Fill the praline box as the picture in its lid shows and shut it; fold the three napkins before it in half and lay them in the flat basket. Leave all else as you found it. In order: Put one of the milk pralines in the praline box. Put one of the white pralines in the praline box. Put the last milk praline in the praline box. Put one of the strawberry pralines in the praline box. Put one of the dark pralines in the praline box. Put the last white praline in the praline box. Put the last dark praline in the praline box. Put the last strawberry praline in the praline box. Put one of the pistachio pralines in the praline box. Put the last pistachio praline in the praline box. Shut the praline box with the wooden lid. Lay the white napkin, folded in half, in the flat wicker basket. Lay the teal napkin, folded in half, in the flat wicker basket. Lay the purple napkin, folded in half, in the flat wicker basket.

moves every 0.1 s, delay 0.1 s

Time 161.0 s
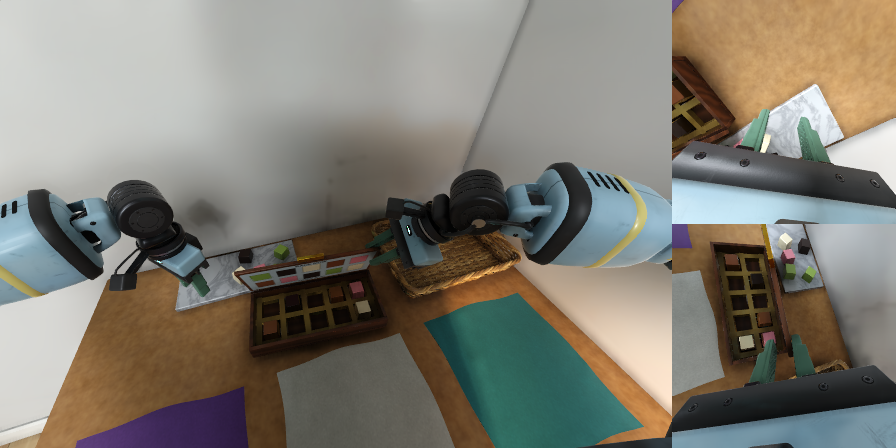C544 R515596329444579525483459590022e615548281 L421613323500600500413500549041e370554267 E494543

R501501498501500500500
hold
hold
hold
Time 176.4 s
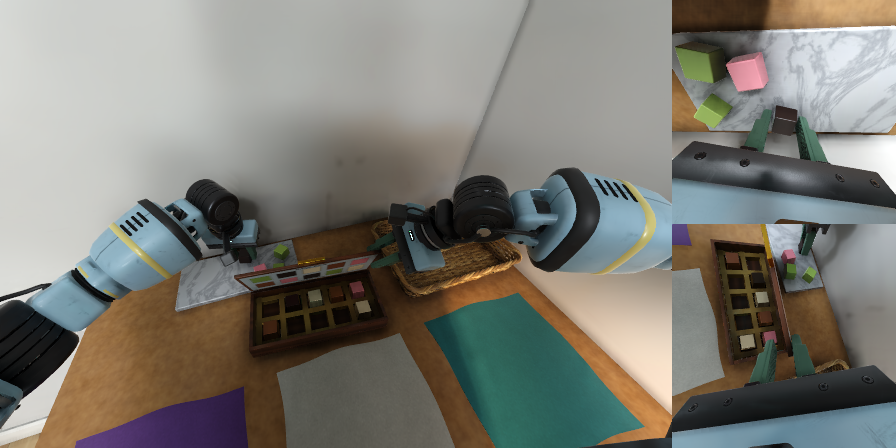C544 R515596328444578526482458589022e615548281 L437624354499598521400500496032e396577279 E494543

L500500500500500500497
hold
L500500500500500500497
hold
hold
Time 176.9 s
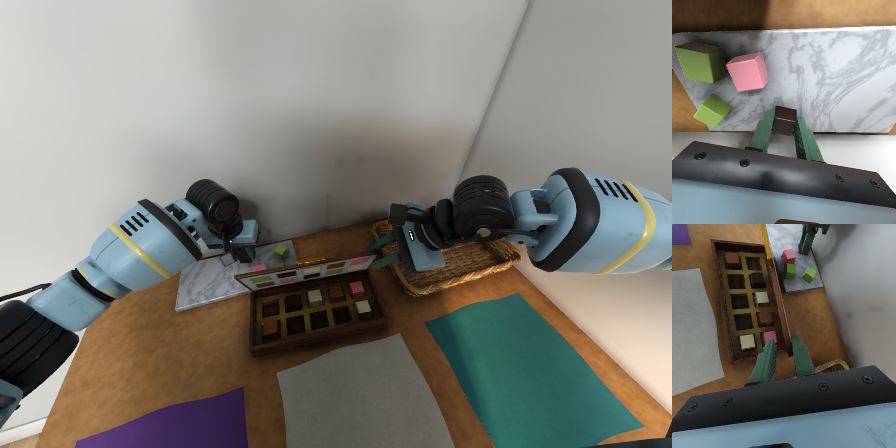C544 R515596328444578526482458589022e615548281 L437624354499598521400500496028e396577279 E494543

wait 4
L499496500
L499492499
L498486499e496491501
L495483498
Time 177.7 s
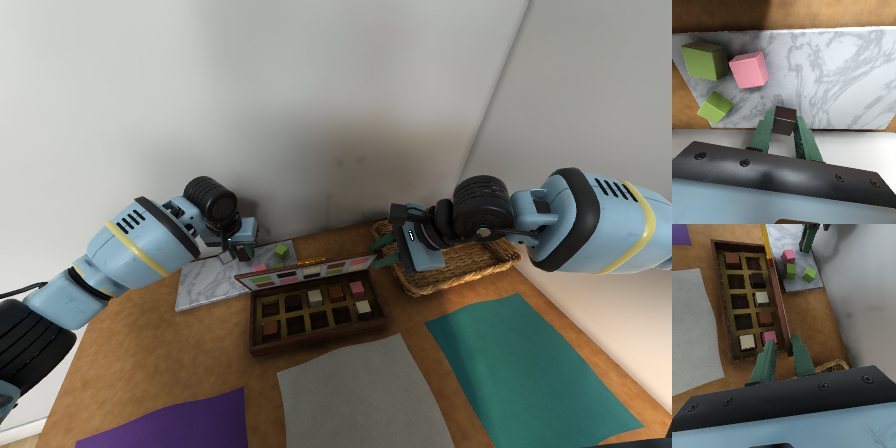C544 R515596328444578526482458589022e615548281 L437622354499598521400500496028e395576279 E494543

L489483492
L483486485
L476490478
L474494473
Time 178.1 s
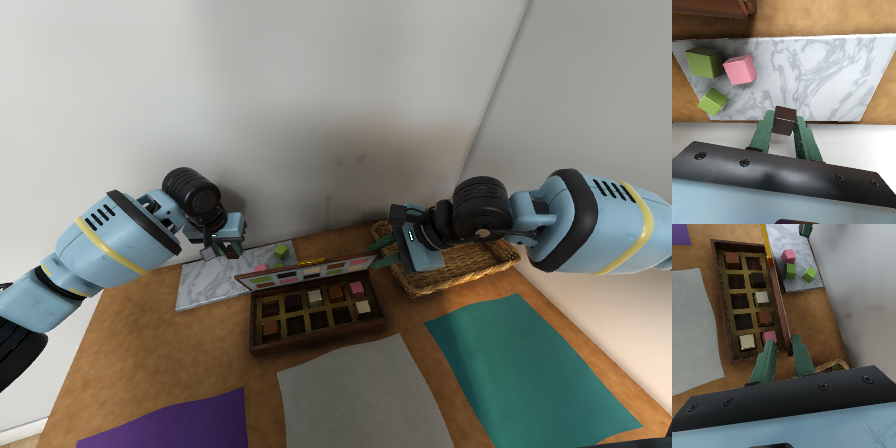C544 R515597328444578526482458589022e615549281 L429615348499598521400500496028e386573275 E494543

L480496467500499500500
L491497464500498500500
L500498461499497500500e480500479
L505498459499497500500e482499481
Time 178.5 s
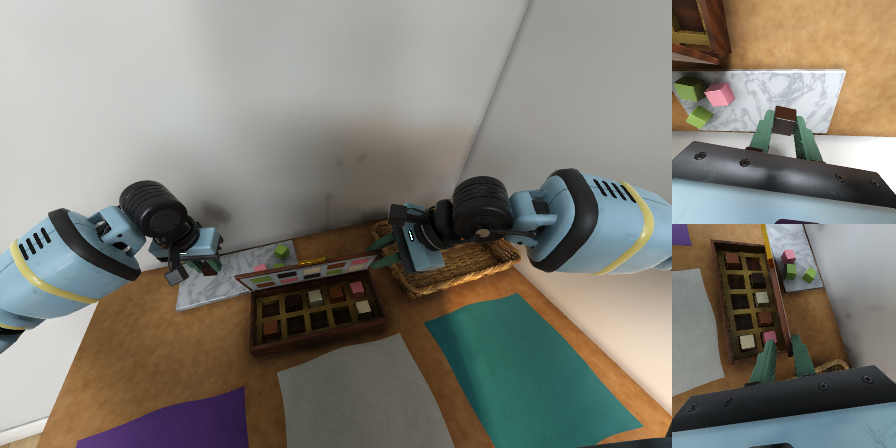C544 R515597328444578526482458589022e615549281 L424614334499598521400500494028e377574267 E494543

L507498459500497500500
L508498458500497500500
L507497459500496500500
L509498459499496500500
